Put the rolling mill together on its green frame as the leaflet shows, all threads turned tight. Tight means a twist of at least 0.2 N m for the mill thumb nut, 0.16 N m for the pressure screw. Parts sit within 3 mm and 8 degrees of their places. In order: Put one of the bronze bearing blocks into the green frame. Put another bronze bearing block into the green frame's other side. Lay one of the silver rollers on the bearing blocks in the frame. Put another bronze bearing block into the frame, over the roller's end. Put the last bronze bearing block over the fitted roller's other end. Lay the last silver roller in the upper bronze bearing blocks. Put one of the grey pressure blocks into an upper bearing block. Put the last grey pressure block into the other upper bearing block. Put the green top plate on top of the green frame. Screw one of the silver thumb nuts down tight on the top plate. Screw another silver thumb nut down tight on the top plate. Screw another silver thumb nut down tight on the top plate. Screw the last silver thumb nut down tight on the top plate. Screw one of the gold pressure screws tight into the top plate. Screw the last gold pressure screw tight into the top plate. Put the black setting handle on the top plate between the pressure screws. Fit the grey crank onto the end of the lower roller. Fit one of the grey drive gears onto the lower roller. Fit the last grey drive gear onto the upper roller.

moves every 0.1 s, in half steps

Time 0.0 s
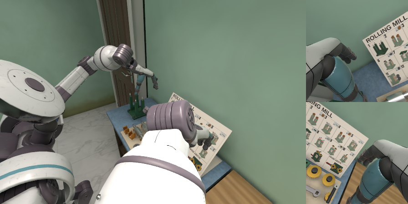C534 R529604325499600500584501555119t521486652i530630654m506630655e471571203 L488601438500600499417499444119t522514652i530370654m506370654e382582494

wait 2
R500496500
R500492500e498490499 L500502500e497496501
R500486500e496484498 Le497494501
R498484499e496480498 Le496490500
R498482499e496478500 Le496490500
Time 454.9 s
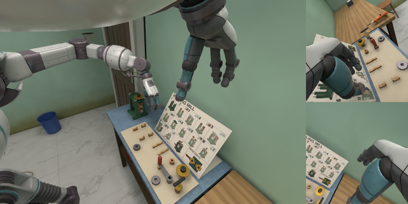C534 R529538325499600499584501555119t521486652i530630654m506630655e459488206 L497621420502600497443504582034t522469654i533415655m509415654e380550486

L550510398499470497500e559472472
L550512398499470497500e567466467
L550512398499470497500e573460460
L550512398498470499500e578454454
L553508397499470497500
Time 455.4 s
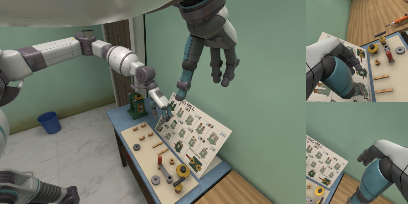C534 R529538325500600499584501555119t521486652i530630654m506630655e458488206 L510623395502600497424504565034t522469654i533415655m509415654e398541476

L551510396499470497500
L551510396501470498500e584460430
L552510398501470498500e584474426
L552516398501470498500e580494424
L551522400499470497500e577518427
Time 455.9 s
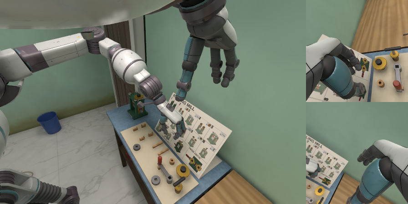C534 R529538325499600499584501555119t521486652i530630654m506630655e459488206 L523627370503600497410504543034t522469654i533415655m509415654e418534459

L551528400499470497500e574532423
L548534408501474498500e568544425
L545538415501476498500e561546427
L535536430501480498500e550542437
L526530448499486497500e535534452
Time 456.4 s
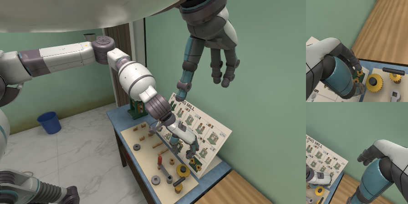C534 R529539325499600499584501555119t521486652i530630654m506630655e459488206 L533635349503600498403503524034t522469654i533415655m509415654e435543441

L518518471502492496500
L508510488
L501504498501498498500
hold
L500500500
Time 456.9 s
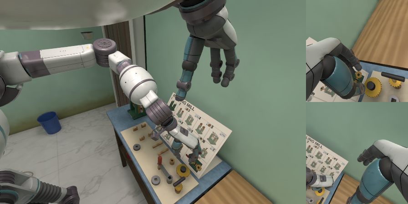C534 R529538325499600499584501555119t521486652i530630654m506630655e459488206 L535637347504600498402504522034t522469654i533415655m509415654e437545437

L501504498
L501520498
L501542498
L501564498e506542492
L502572496501500498500e507546490
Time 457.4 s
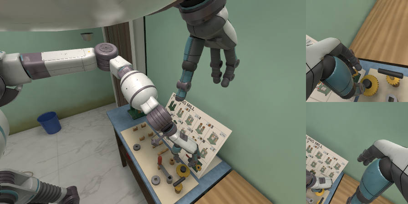C534 R529538325499600500584501555119t521486652i530630654m506630655e459488206 L535646346504600498402504522034t522469654i533415655m509415654e438551436

L503568497e505546489
L501560498e502544490
L503542499e501532492
L501532498e501524494
L499518497e501514498
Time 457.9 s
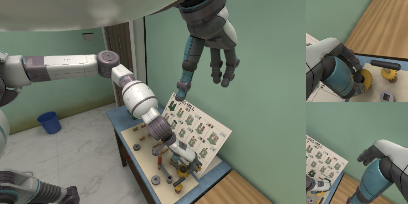C534 R529538325499600500584501555119t521486652i530630654m506630655e459488206 L536658346504600499402505522034t522469654i533415655m509415654e439560433

L500506500
hold
hold
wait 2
Lt500495500i500504500m500503500
Lt500493500i500506500m500505500
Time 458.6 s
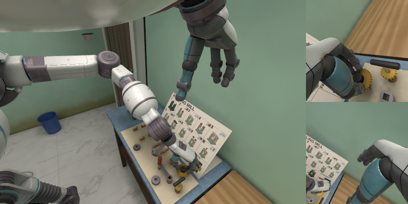C534 R529538325499600500584501555119t521486652i530630654m506630655e459488206 L536658346505600499403505522033t522468654i533416655m509416654e439561433

hold
Lt500494500i500506500m500505500
Lt500494499i500506500m500505500
Lt500499499i500503500m500505500
Lt500494498i500503499m500501499
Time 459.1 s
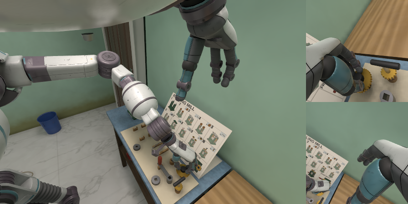C534 R529538325499600500584501555119t521486652i530630654m506630655e459488206 L536658346505600499403505522020t522463654i534423655m509422655e439560433

Lt501485496i499506498m500504498
Lt502477493i499509496m500507496
Lt502477493i498510496m499509496
Li498511496
hold
